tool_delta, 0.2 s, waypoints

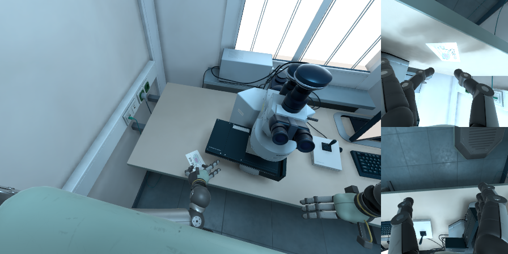R 460 626 93, 0 100 0, -97 0 24, 126, tips 0 -75 145, 23 74 147, 0 74 147, -23 74 147. L 35 799 332, 0 64 77, -99 10 -9, 40, tips 0 29 145, 23 -103 129, 0 -28 146, -23 -102 129. Camera 867, 0 81 59, 100 0 0

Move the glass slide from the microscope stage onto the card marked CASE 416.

R500500500500500500500 L509499484500500501522t500513500i500501501m500488500r500500500
